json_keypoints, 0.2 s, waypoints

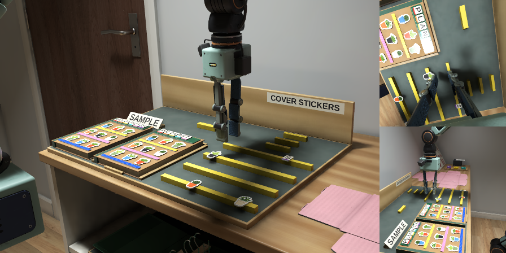R 584 23 71, -1 1 -100, 99 10 -1, 32. Camera -84 -603 400, 63 71 -33, 73 -68 -6
{"arm": {"points": [585.3, 22.4, 190.9, 558.3, 20.7, 71.1, 610.5, 26.0, 70.7]}}

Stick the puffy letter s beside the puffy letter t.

{"arm": {"points": [597.6, -25.1, 190.0, 571.0, -27.2, 70.1, 623.2, -21.8, 69.9]}}
